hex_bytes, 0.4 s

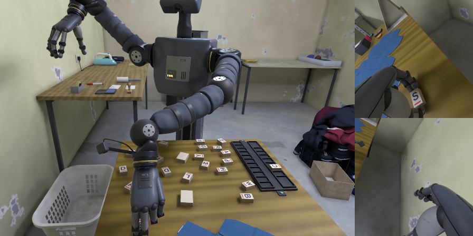R -382 98 845, 0 100 0, -38 0 -93, 96, tips 15 -12 123, 21 106 124, 4 106 125, -13 107 122, -28 104 102. L -75 447 407, 0 100 0, -15 0 99, 37, tips 15 -19 124, 23 -72 125, 6 -71 126, -10 -40 66, -22 -39 60. Base. Camera 465, 1 38 93, 100 -3 0

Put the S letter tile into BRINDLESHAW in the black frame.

8008008008008008000008008008008008008008008008008008008008008008007FD8047DC800800800CF68017F880180782F8018008197F8800800800800800800800800800
